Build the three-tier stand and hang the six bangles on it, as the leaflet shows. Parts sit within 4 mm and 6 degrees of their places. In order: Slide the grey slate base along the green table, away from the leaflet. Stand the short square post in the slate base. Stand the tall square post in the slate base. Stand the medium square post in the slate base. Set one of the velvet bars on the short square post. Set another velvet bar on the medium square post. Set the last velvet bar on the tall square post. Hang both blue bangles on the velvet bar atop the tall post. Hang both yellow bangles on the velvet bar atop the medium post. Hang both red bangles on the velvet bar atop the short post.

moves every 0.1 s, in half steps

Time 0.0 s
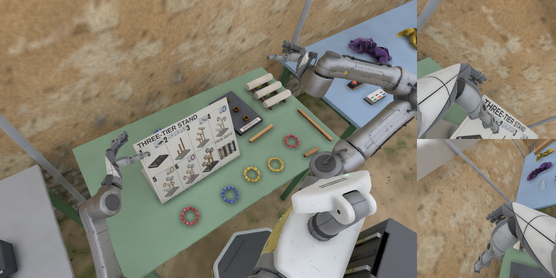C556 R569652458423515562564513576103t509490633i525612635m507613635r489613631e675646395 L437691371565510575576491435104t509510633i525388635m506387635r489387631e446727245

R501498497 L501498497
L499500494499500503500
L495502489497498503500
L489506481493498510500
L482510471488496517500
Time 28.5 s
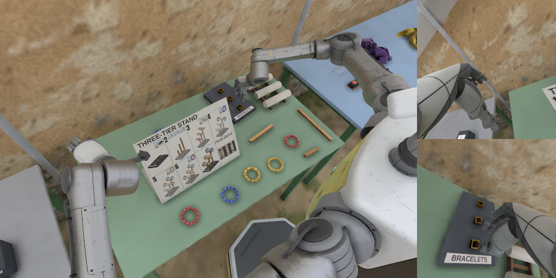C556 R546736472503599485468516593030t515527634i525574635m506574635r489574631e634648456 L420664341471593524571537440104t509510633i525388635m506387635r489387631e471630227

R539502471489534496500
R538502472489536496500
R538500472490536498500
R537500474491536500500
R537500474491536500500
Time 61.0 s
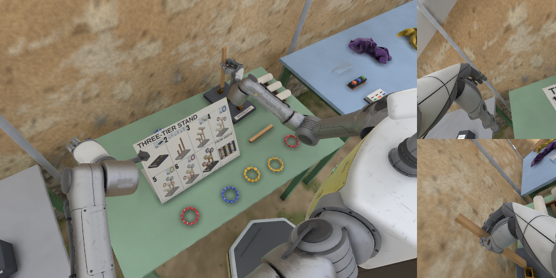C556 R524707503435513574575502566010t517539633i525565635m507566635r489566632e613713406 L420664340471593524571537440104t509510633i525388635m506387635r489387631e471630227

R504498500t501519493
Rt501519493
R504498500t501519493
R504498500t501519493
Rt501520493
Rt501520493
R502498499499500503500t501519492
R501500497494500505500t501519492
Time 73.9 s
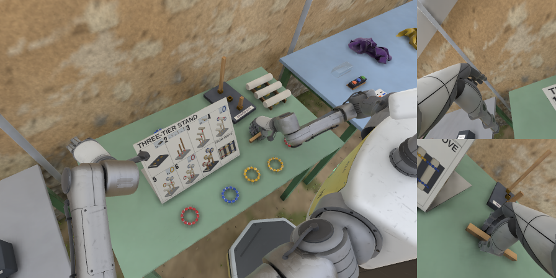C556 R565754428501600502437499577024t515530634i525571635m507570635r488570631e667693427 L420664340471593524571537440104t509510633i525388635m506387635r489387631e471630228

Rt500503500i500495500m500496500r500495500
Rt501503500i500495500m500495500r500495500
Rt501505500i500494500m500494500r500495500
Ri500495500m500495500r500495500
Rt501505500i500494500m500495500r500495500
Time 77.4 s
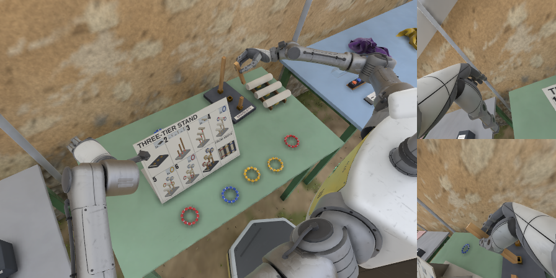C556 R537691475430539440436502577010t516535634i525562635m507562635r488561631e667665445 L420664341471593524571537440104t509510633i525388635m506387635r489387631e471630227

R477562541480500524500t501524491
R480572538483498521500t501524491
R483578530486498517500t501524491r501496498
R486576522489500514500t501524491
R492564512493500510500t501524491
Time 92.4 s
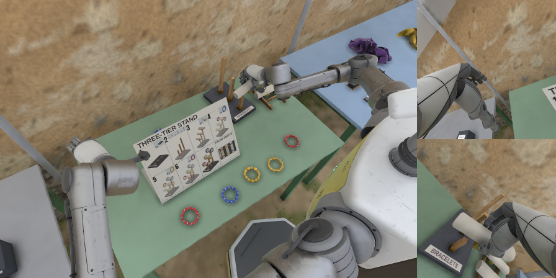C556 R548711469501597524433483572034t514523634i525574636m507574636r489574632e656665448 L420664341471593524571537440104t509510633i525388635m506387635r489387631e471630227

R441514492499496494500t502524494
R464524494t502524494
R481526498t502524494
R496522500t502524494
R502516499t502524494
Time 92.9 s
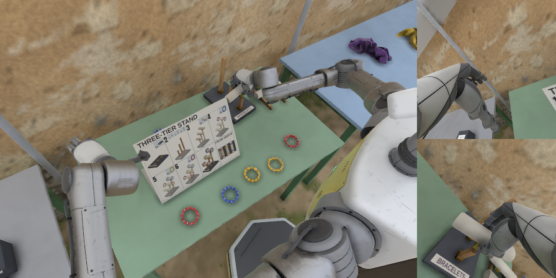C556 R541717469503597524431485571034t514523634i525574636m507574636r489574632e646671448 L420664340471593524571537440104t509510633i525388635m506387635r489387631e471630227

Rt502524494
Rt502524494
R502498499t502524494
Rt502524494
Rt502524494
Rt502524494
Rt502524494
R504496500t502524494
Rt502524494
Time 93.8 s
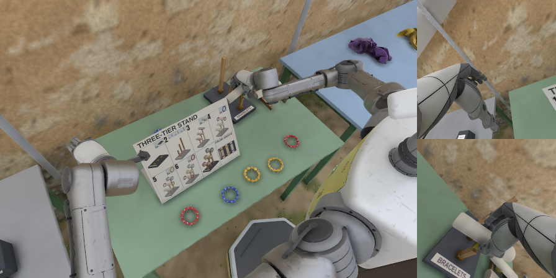C556 R541718469503597524431485571034t514523634i525574636m507574636r489574632e646671448 L420664341471593524571537440104t509510633i525388635m506387635r489387631e471630227

Rt502524494
Rt502524494
Rt502524494
R502502499t502524494
R504508498t502524494
R504510498t502524494
R504506500501500502500t502524494
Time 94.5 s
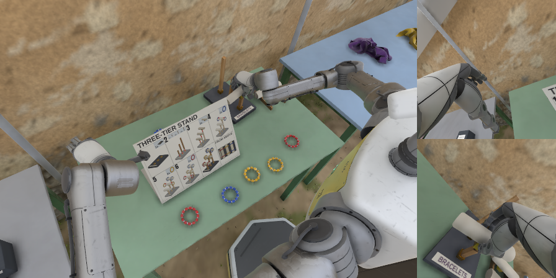C556 R541720469503597524431484571034t514523634i525574636m507574636r489574632e647672447 L420664341471593524571537440104t509510633i525388635m506387635r489387631e471630227

R504504500t502524494
R506502499t502524494
R507500497t502524494
R508500498t502524494
R508500498t502524494r500495498
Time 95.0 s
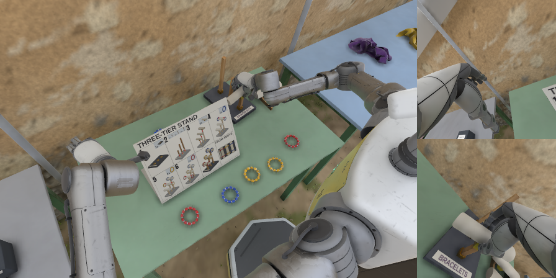C556 R542721469502597524431484571034t514523634i525574636m507574636r489574632e648673447 L420664340471593524571537440104t509510633i525388635m506387635r489387631e471630227

R508500498t502524494
R508498498500500504500t502524494r500496499
R511500499501500511500t502524494r500497499
R513502499500500515500t502524494
R513502499501500517500t502524494e531508490
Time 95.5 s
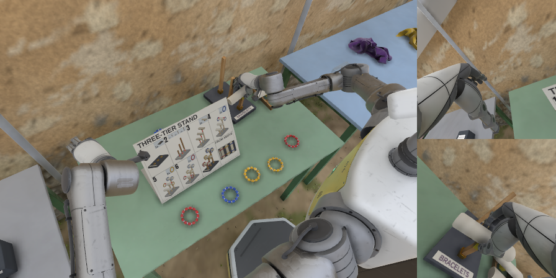C556 R544721468494597524433478571034t514523634i525574636m507574636r489574631e653674445 L420664341471593524571537440104t509510633i525388635m506387635r489387631e471630227

R512504497502500519500t502524494e530510488
R510506498501500522500t502524494
R508506498500500520500t502524494
R506504499501500513500t502524494
R504506500502500508500t502524494
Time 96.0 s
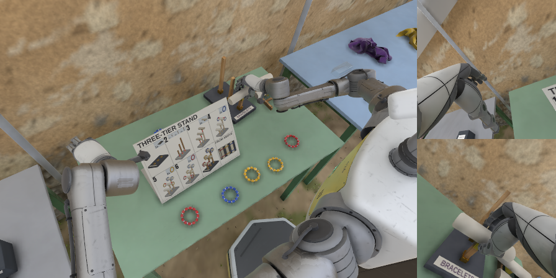C556 R545723468480595525437468571034t514523634i525574636m507574636r489574631e660677441 L420664340471593524571537440104t509510633i525388635m506387635r489387631e471631227

R502508499t502524494
R502508499t502524494
R502506499t502524494
Rt502524494
Rt502524494
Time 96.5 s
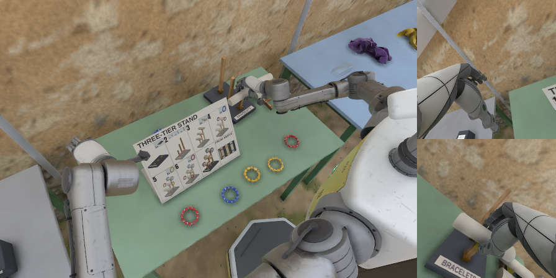C556 R545725468479594525437467571034t514523634i525574636m507574636r489574631e661679440 L420664341471593524571537440104t509510633i525388635m506387635r489387631e471631227

Rt502524494
R502500499t502524494
Rt502524494
Rt501512498i499494499m500496499r500498500
Rt500499500i500499500m500499500r500499500
Ri500501500m500501500r500501500
hold
Rt500501500i500501500m500501500r500502500
Rt500499500i500501500m500501500
Rt499496500i500505500m500505500r500505500
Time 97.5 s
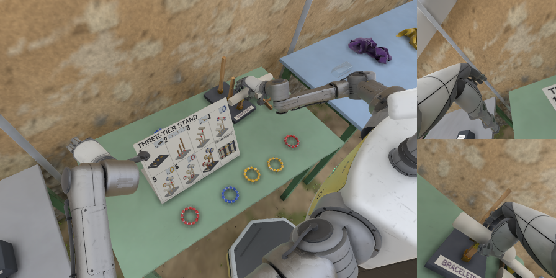C556 R545725468479594525437467571038t514521635i525576636m507576636r489576631e661679440 L420664341471593524571537440104t509510633i525388635m506387635r489387631e471631227

Rt499493499i500509499m500510499r500508500
Rt499493499i500510499m500510499r500510500
Rt499497500i500507500
hold
Rt500501500
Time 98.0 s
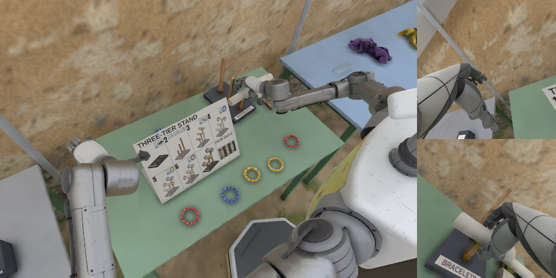C556 R545725468479594525437467571056t513514634i525587635m507587635r489587631e661679440 L420664341471593524571537440104t509510633i525388635m506387635r489387631e471631227

R502496499
R503490497i500499500
R503480497
R505470496
R511460495
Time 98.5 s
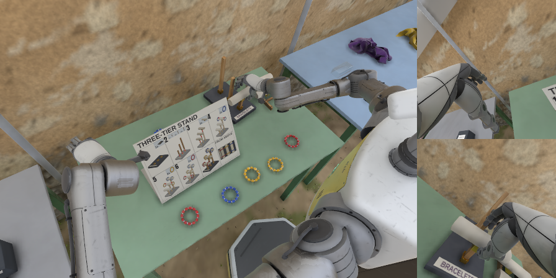C556 R546721468479594525437467571055t513515634i525587636m507587635r489587631e661677441 L420664341471593524571537440104t509510633i525388635m506387635r489387631e471631227

R519452493
R532456494500502500500e524464509
R549464501500504500500e539460504
R565478512500506500500e554460497
R579496523500506500500e564460490
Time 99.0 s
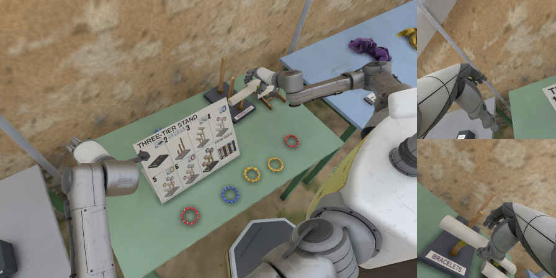C556 R558711469479594526440467573055t513515634i525586636m507587635r489587631e671668442 L420664340471593524571537440104t509510633i525388635m506387635r489387631e471630227

R583506536501506502500e566458485
R582510548501506502500
R578516554500508500500
R573522559500508500500
R565526558500506500500
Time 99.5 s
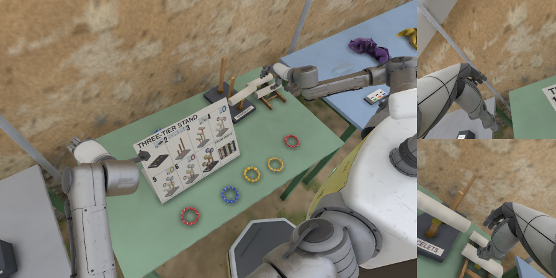C556 R578716483480594527445466576055t513515634i525586636m507587635r489587631e687657437 L420664341471593524571537440104t509510633i525388635m506387635r489387631e471631227

R557534557500506500500e521492488
R547542553500508500500
R533550547
R519552535501504502500
R509548524503504501500
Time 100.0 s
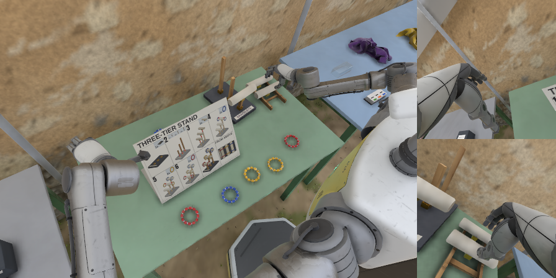C556 R587727495481594528448466578055t513515634i525586636m507587635r489587631e690661434 L420664341471593524571537440104t509510633i525388635m506387635r489387631e471631228

R504540514
R501526506
R500512500
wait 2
R502498499
hold
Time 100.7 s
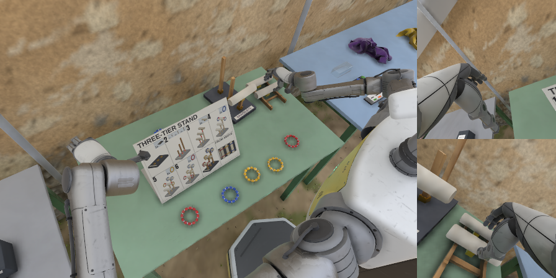C556 R587734497481594529449466579055t513515634i525586636m507587635r489587631e688668432 L420664341471593524571537440104t509510633i525388635m506387635r489387631e471631228

R500504500
R500512500
R499524503e487518500
R498536505
R495540504
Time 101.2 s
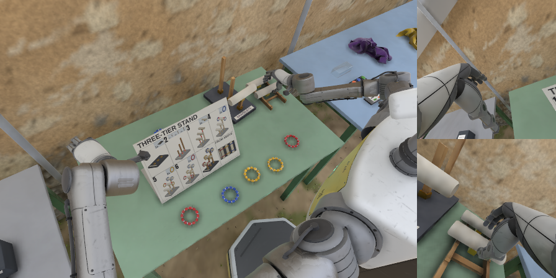C556 R587739498481594529449466579055t513515634i525586636m507587635r489587631e686672431 L420664341471593524571537440104t509510633i525388635m506387635r489387631e471630228

R497538503
R499526503
R500514500
R502506499
hold
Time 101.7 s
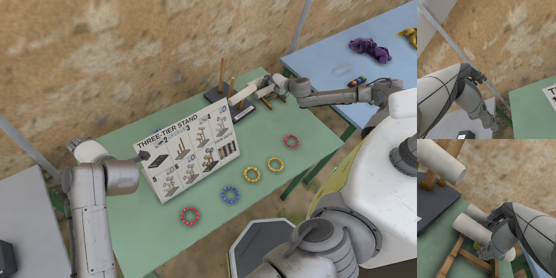C556 R586746499481594529449466579055t513515634i525586636m507587635r489587631e684678429 L420664341471593524571537440104t509510633i525388635m506387635r489387631e471630227

hold
hold
Rt501503500i500496500m500496500r500496500
Rt501505500i500495500m500495500r500495500
Ri500495500m500495500r500495500
Rt501504500i500495500m500495500r500495500
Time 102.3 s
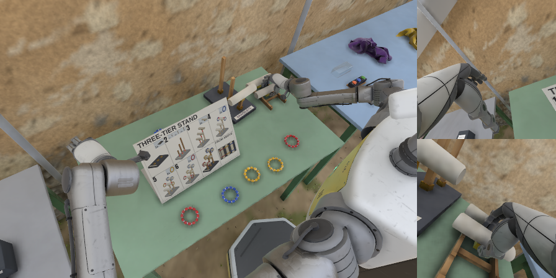C556 R586746499481594529449466579046t513519634i525581636m507582635r489582631e684678429 L420664341471593524571537440104t509510633i525388635m506387635r489387631e471630227

Rt501504500i500495500m500495500r500495500
R500498500498500501500i500494500m500495500r500495500
Rt501503500i500494500m500495500r500495500
R501498497t501504500i500494500m500495500r500495500
Rt500499500i500499500m500495500r500495500
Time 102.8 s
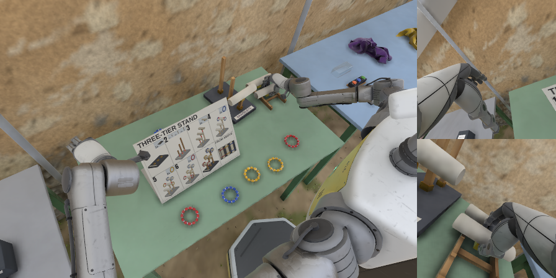C556 R586746499481594528449466579036t514521634i525574636m507575636r489575632e684677429 L420664341471593524571537440104t509510633i525388635m506387635r489387631e471630228

Rt500505499i499497499m500499499r500499500
R502496499t501514498i499493498m500498499r500498499
R502492499t502522495i499489497m499497498r500497499
R502480499t502523495i499488497m499495498
R501464497502500499500t502523494i499487496m500494498
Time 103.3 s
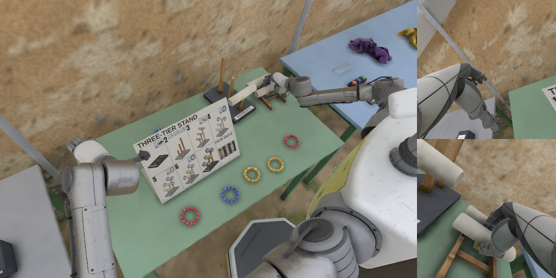C556 R586743499481594528449466579034t514523634i525573635m506574635r489574631e684676430 L420664341471593524571537440104t509510633i525388635m506387635r489387631e471630227

R499444498t502522495i499487497e506456522
R496426500502502499500t502522495e506442528
R491412504t502523495e502436532
R484404508502502499500t502523495e497434532
R473402508502502499500t502523495e487438533
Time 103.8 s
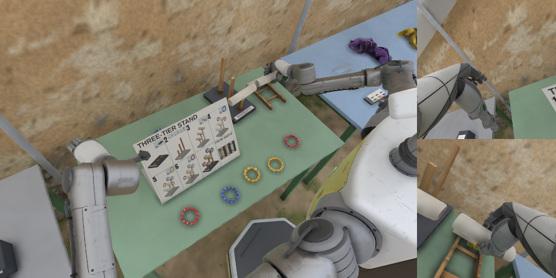C556 R584725500482594530450465579034t514523634i525573636m507574635r489574631e686661436 L420664341471593524571537440104t509510633i525388635m506387635r489387631e471631227

R463406506502504499500t502523494e476448533
R454412501501504497500t502523494
R443420496500502496500t502523494
R432434485499500494500t502523494
R423448476498498492500t502522494
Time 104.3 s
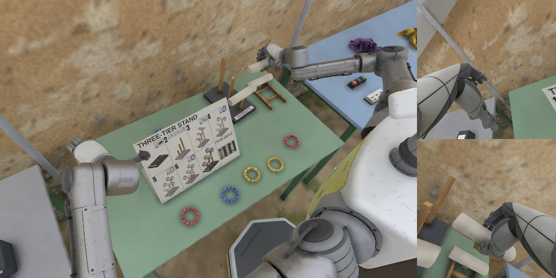C556 R568702500486594530450467580034t514523634i525573636m507574635r489574631e677652445 L420664341471593524571537440104t509510633i525388635m506387635r489387631e471631227

R418462470498496490500t501522495
R415474464498494490500t501522495
R413480461497492488500t501523495e411516526
R413480461496490486500t501523495e405508524
R413476461496488486500t501523494e404504520
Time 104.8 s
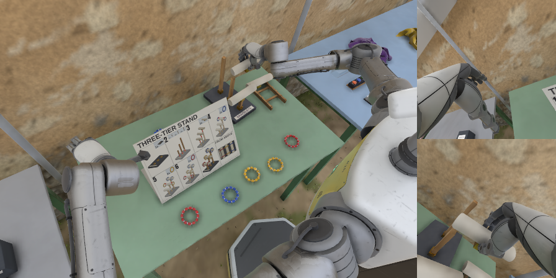C556 R545696490495596527441476577034t514523634i525573636m507574635r489574631e655655452 L420664341471593524571537440104t509510633i525388635m506387635r489387631e471630227

R416476462494486487500t501523494e404504516
R426484468494486487500t501523494e413500512
R439496473497488488500t501523494e430502506
R461510483499492494500t501523494m499494499e452508500
R480522490498496496500t501523494
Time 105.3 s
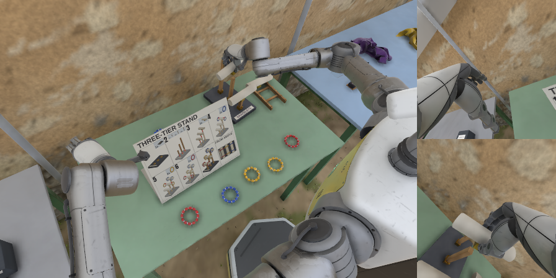C556 R529696483503597523432485572034t514523634i525573636m506574635r489574631e635656454 L419664340471593524571537440104t509510633i525388635m506387635r489387631e471630227

R494522496t501523494
R502516499t501523494
R504508498t501523494
Rt501523494
R502498499t501523494
Rt501523494
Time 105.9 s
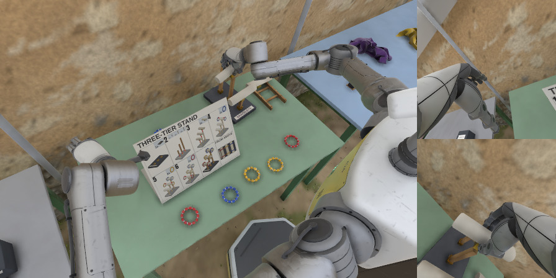C556 R528699483503597523432485572034t514523634i525573636m506574636r489574631e634658454 L420664340471593524571537440104t509510633i525388635m506387635r489387631e471630227

R504498498501500502500t501523494
R505502497504498505500t501523494
R507506497506498508500t501523494
R507506497t501523494
R505504497t501523494
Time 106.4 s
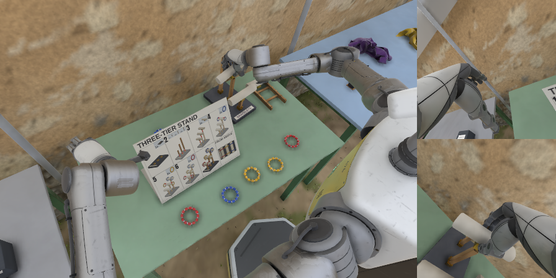C556 R529701483499597526432481570034t514523634i525573636m506574636r489574631e637660453 L420664341471593524571537440104t509510633i525388635m506387635r489387631e471630227

R505502497t501523494
R506502499t501523494
R506500499t501523494
R508500498t501523494m500494498
R510500498t501523494
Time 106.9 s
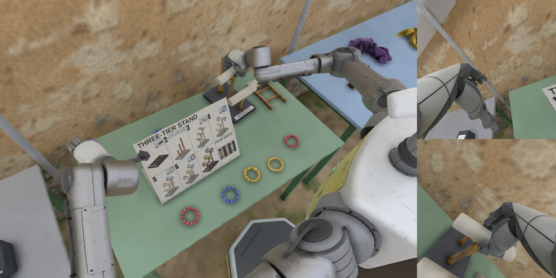C556 R530702483499597526432481570034t514523634i525573636m506574635r489574631e638660453 L420664341471593524571537440104t509510633i525388635m506387635r489387631e471630227

R510500498t501523494
R511500499501500506500t501523494
R511500499500500515500t501523494
R513500499502500519500t501523494
R513502499502500519500t500523494
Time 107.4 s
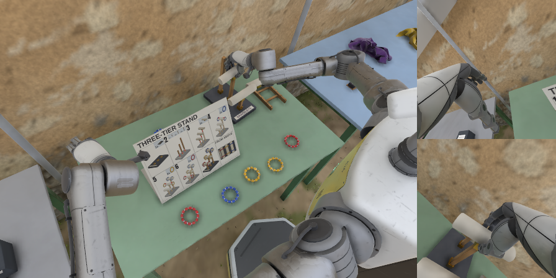C556 R532702483489596526434473570034t514523634i525573636m506574635r489574631e643663452 L420664341471593524571537440104t509510633i525388635m506387635r489387631e471630227

R512506497500500520500t500523494
R508506498500500520500t500523494
R506506499502500514500t500523494
R506504499502500510500t500523494
R504506498501500506500t500523494
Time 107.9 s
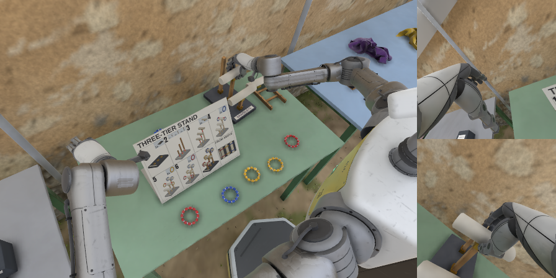C556 R533704483476593527438464570034t514523634i525573636m506574635r489574631e650668449 L420664341471593524571537440104t509510633i525388635m506387635r489387631e471630227

R502508499t500523494
R502506499t500523494e496502500
R502504499t500523494e496500502
R502502499t500523494e498500501
Rt500523494
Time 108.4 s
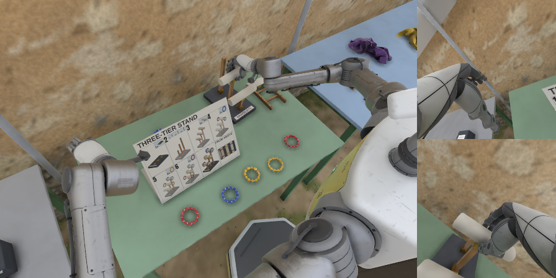C556 R533706483476593527439464570034t514523634i525573636m506574635r489574631e650669448 L420664341471593524571537440104t509510633i525388635m506387635r489387631e471630227

Rt500522494
Rt500522494
Rt500517496i499490497m500496498r500497499
Rt500506499i499497499m500499499r500499500
Rt500500501i500501500m500501500r500501500
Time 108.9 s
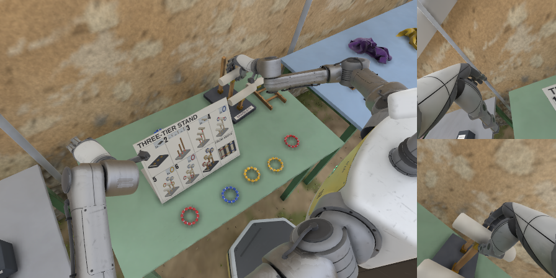C556 R533706483476593527438464570036t514522634i525574636m507574635r489574632e650669448 L420664340471593524571537440104t509510633i525388635m506387635r489387631e471630227

Rt500499500
Ri500501500m500501500r500501500
Rt500500499i500501500m500501500r500501500
Rt500498500i500503500m500503500r500503500
Rt499494500i500508500m500507500r500508500
Rt499492500i500510500m500510500r500510500
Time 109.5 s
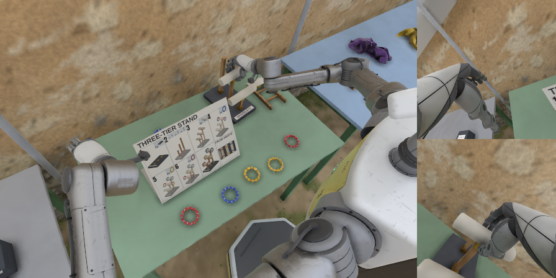C556 R533706483476593527438464570044t513519634i525579636m507579635r489579632e650669448 L420664341471593524571537440104t509510633i525388635m506387635r489387631e471630227

Rt499495500i500508500m500508500r500508500
Rt500499500
hold
hold
R504492498
R504486498
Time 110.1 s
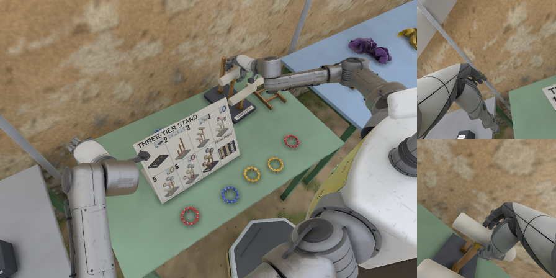C556 R533706482476593527438464570055t513514634i525586636m507587635r489587632e651668448 L420664341471593524571537440104t509510633i525388635m506387635r489387631e471630227

R505474496
R508462494
R514448496
R522440501
R535442514500502500500
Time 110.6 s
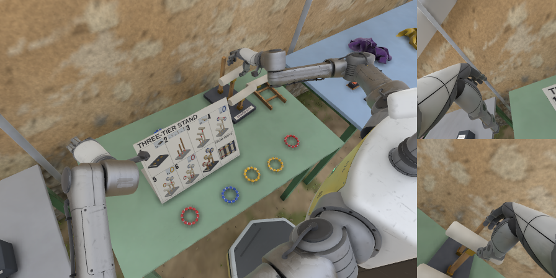C556 R535697482476593527439464570055t513515634i525586636m507587635r489587632e653662450 L420664341471593524571537440104t509510633i525388635m506387635r489387631e471630227

R548452526500504500500e532452507
R559472537498506501500e545454501
R568492546497506499500
R571514549499508498500
R571530549500508500500
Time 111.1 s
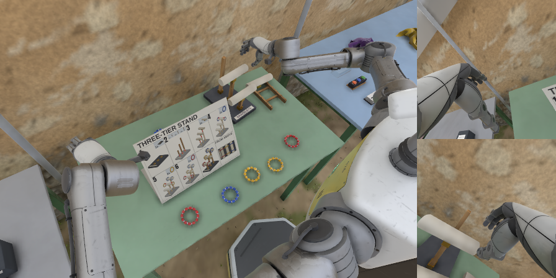C556 R551690492478594527442465573055t513515634i525586636m507587635r489587632e666651450 L420664340471593524571537440104t509510633i525388635m506387635r489387631e471630227

R568544548500506500500
R564554543500506500500
R559564541500506500500
R557572537499506498500e519524484
R554580535499506498500e512534483
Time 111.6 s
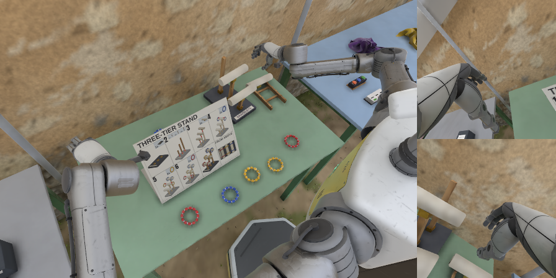C556 R568706505480594528446466577055t513515634i525586636m507587635r489587632e676654445 L420664341471593524571537440104t509510633i525388635m506387635r489387631e471630227

R547582531e507546481
R539584526502504499500e500554480
R531582523e492558482
R519572518500504500500e486554484
R511558510e485546487
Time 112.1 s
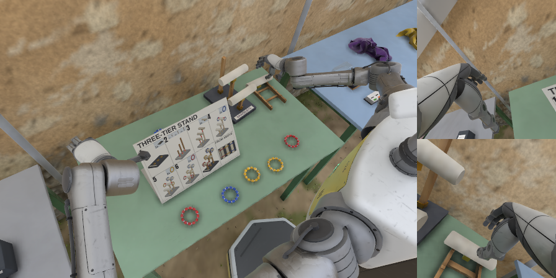C556 R577728512481594528448466579055t513515634i525586636m507587635r489587632e677667439 L420664341471593524571537440104t509510633i525388635m506387635r489387631e471630227

R504540505e485534492
R501522502
R500508500
hold
hold
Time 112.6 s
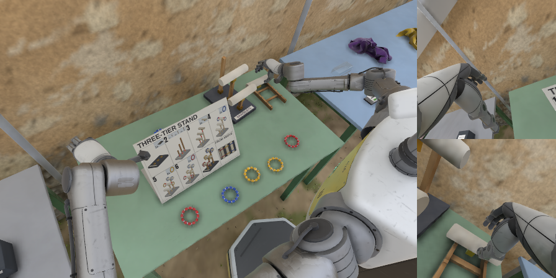C556 R577734513481594528449466579055t513515634i525586636m507587635r489587632e675672438 L420664341471593524571537440104t509510633i525388635m506387635r489387631e471630227

hold
hold
hold
R499496498
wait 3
R502506499
R501518502
